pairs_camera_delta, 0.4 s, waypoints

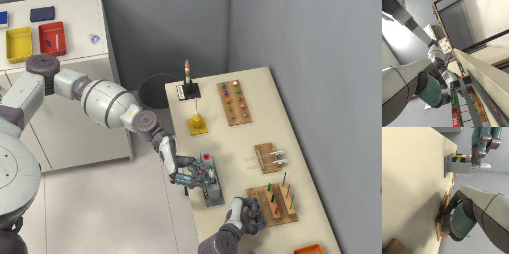R 218 268 1550, 84 10 53, -25 -81 54, 0, tips 24 48 133, 28 67 136, 9 54 86. L 47 150 1554, 96 26 -8, 24 -71 66, 7, tips 21 -39 153, 23 -78 155, 9 -54 93. Base. Camera 2241, -3 -59 -81

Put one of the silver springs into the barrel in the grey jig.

R: position x=+1 y=-5 z=-8 grip=+1 thumb thumb_x=+1 thumb_y=+5 thumb_z=-2 index index_x=+1 index_y=-5 index_z=-3 middle middle_x=+0 middle_y=+0 middle_z=-6 | L: position x=-16 y=-33 z=-21 rotation rx=-1.8 ry=-3.6 rz=-2.0 grip=+1 thumb thumb_x=+0 thumb_y=+0 thumb_z=+0 index index_x=+0 index_y=+0 index_z=+0 middle middle_x=+0 middle_y=+0 middle_z=+0 | base forward=+0 left=+0 turn_left=+0.0
